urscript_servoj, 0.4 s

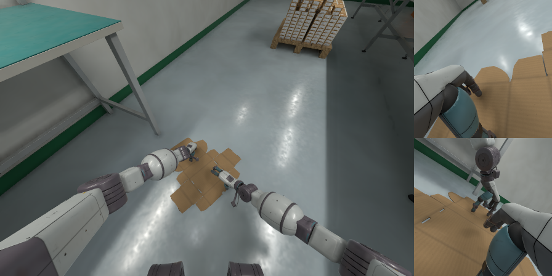R joints 54 34 -57 78 58 3 -27, 638 -87 45, 29 25 -93, 70 61 38, 119, tips 21 -23 148, 30 129 154, 6 130 154. L joints 82 20 -74 51 12 -24 54, 844 108 24, 3 0 -100, -97 23 -3, 58, tips 20 -5 153, 21 -112 155, 8 -54 92. Torso joints 88. Base. Head 0 55. Camera 320 0 997, 57 0 -82, 0 -100 0
servoj([0.9495, 0.5895, -0.9910, 1.3599, 1.0061, 0.0457, -0.4672]) # right
rq_move(0) # right
set_thumb([0.021, -0.023, 0.148]) # right
set_index([0.030, 0.129, 0.154]) # right
set_middle([0.006, 0.130, 0.154]) # right
servoj([1.4251, 0.3492, -1.2972, 0.8930, 0.2159, -0.4143, 0.9381]) # left
rq_move(131) # left
set_thumb([0.020, -0.005, 0.153]) # left
set_index([0.021, -0.112, 0.155]) # left
set_middle([0.008, -0.054, 0.092]) # left
set_torso([0.088])
set_base([0.000, 0.000, 0.0000])
set_head([-0.0005, 0.9612])

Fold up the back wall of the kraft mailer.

servoj([0.8962, 0.5257, -0.9031, 1.3568, 0.9713, -0.0058, -0.5230]) # right
rq_move(1) # right
set_thumb([0.022, -0.010, 0.153]) # right
servoj([1.3669, 0.3900, -1.2286, 0.9482, 0.0935, -0.3921, 0.9892]) # left
rq_move(122) # left
set_thumb([0.022, -0.001, 0.153]) # left
set_index([0.022, -0.113, 0.154]) # left
set_middle([0.009, -0.054, 0.092]) # left
set_base([0.000, 0.000, 0.0001])
set_head([-0.0005, 0.9592])
